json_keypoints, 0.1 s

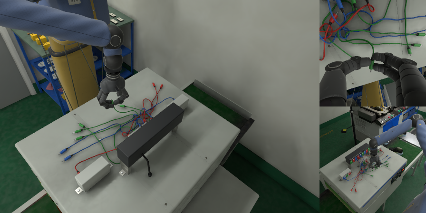R 700 -247 89, -4 -7 -100, -36 -93 7, 3, tips 0 -15 159, 15 9 161, -15 11 161. Base. Camera 1302 -660 887, -41 54 -74, 73 68 9
{"arm": {"points": [704.3, -239.0, 208.8, 703.9, -236.3, 88.3, 695.8, -257.5, 90.0], "thumb": [0.0, -15.4, 159.5], "index": [15.2, 8.9, 160.6], "middle": [-15.2, 10.8, 161.3]}, "base": [0.0, 0.0, 0.000]}

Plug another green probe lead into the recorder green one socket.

{"arm": {"points": [728.8, -245.3, 219.3, 726.5, -246.5, 98.9, 712.6, -260.7, 101.0], "thumb": [0.0, -4.4, 153.5], "index": [15.2, 0.4, 156.2], "middle": [-15.2, 0.3, 155.7]}}
